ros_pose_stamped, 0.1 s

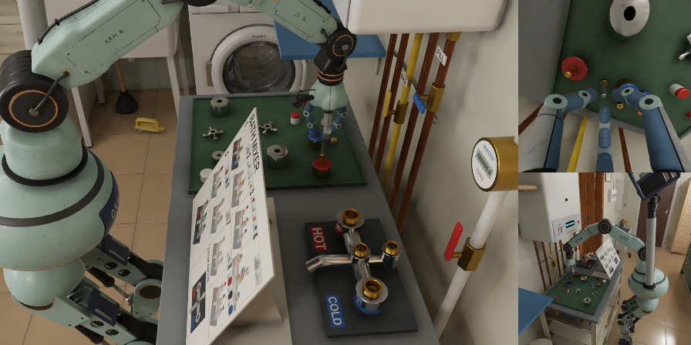R 570 164 90, -1 -1 -100, 10 99 -1, 26, tips 0 -21 147, 18 11 147, -18 11 147. Base. Camera 349 -807 827, 4 75 -66, 100 -6 0
pose: {position: {x: 0.5697, y: 0.1644, z: 0.0902}, orientation: {x: -0.052, y: -0.999, z: 0.005, w: 0.003}}
gripper: {position: 0.0262}
thumb: {thumb_x: 0.0000, thumb_y: -0.0214, thumb_z: 0.1465}
index: {index_x: 0.0178, index_y: 0.0105, index_z: 0.1467}
middle: {middle_x: -0.0184, middle_y: 0.0106, middle_z: 0.1468}
base: {forward: 0.0000, left: 0.0000, turn_left: 0.000}

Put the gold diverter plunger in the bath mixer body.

pose: {position: {x: 0.5697, y: 0.1645, z: 0.0902}, orientation: {x: -0.052, y: -0.999, z: 0.003, w: 0.001}}
gripper: {position: 0.0265}
thumb: {thumb_x: 0.0000, thumb_y: -0.0212, thumb_z: 0.1473}
index: {index_x: 0.0181, index_y: 0.0108, index_z: 0.1468}
middle: {middle_x: -0.0188, middle_y: 0.0108, middle_z: 0.1470}
base: {forward: 0.0000, left: 0.0001, turn_left: 0.000}
